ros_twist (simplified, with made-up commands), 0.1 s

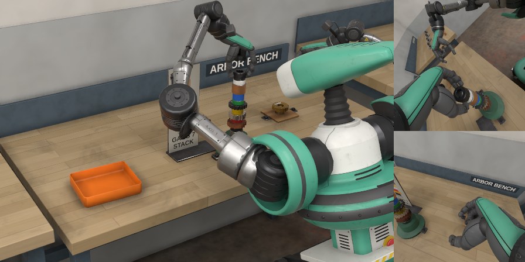R 540 -235 221, 0 49 -87, 100 0 0, 32, tips 15 15 124, 15 79 125, 6 44 74, -10 40 66, -22 39 60. L 548 -2 276, 1 0 -100, 13 99 0, 40, tips 15 -19 125, 23 -74 126, 6 -74 125, -10 -40 66, -21 -39 60. Base. Camera -769 1017 957, 74 -49 -47, -54 -84 2

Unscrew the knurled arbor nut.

right_twist: {linear: {x: 0.000, y: 0.000, z: 0.000}, angular: {x: 0.00, y: 0.00, z: 0.00}}
right_gripper: {position: 0.032}
right_thumb: {thumb_x: 0.000, thumb_y: 0.000, thumb_z: 0.000}
right_index: {index_x: 0.000, index_y: 0.000, index_z: 0.000}
right_middle: {middle_x: 0.000, middle_y: 0.000, middle_z: 0.000}
right_ring: {ring_x: 0.000, ring_y: 0.000, ring_z: 0.000}
right_little: {little_x: 0.000, little_y: 0.000, little_z: 0.000}
left_twist: {linear: {x: 0.000, y: 0.000, z: 0.000}, angular: {x: 0.00, y: 0.01, z: -1.55}}
left_gripper: {position: 0.031}
left_thumb: {thumb_x: 0.000, thumb_y: -0.018, thumb_z: 0.000}
left_index: {index_x: 0.000, index_y: 0.030, index_z: 0.003}
left_middle: {middle_x: 0.000, middle_y: 0.020, middle_z: 0.000}
left_ring: {ring_x: 0.000, ring_y: 0.000, ring_z: 0.000}
left_little: {little_x: 0.000, little_y: 0.000, little_z: 0.000}
cmd_vel: {linear: {x: 0.000, y: 0.000}, angular: {z: 0.00}}
